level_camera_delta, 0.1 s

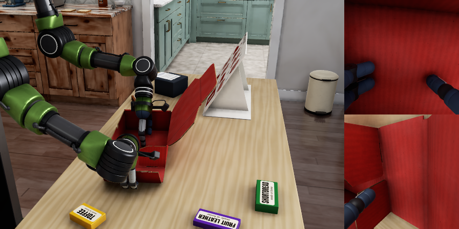R -111 562 878, 4 81 59, -5 59 -81, 70, tips 0 -43 143, 12 44 144, -12 44 144. L -94 584 1111, 0 100 0, -6 0 -100, 66, tips 0 41 142, 12 -42 143, -12 -42 143. Base. Camera 600, 0 41 91, 100 0 0

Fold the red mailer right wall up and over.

R502492504500500501487t500499501i500497502m500497502 L497519502503500501499t500503502i500505501m500504501 B500500500
